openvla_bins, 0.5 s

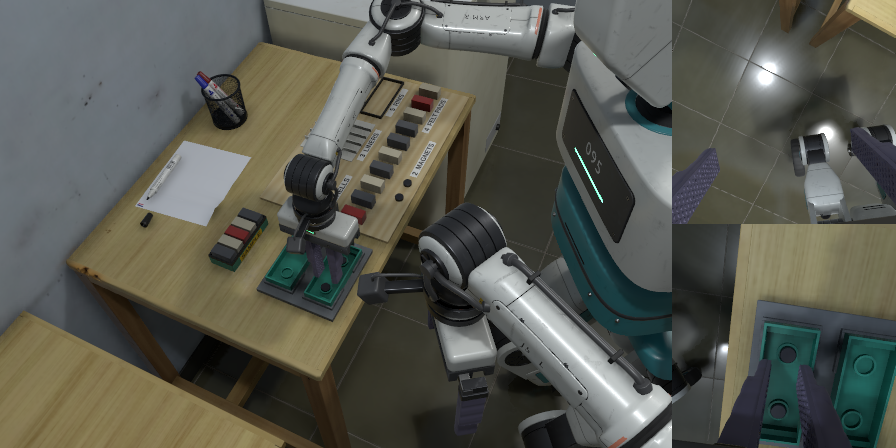R -15 88 1180, 10 61 79, -88 -31 35, 26. L 139 177 782, 10 61 79, -13 -78 62, 128. Base. Camera 1036, -10 -61 -79

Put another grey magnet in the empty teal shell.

174 67 159 128 130 129 57 128 128 128 128 128 128 255 128 128 128
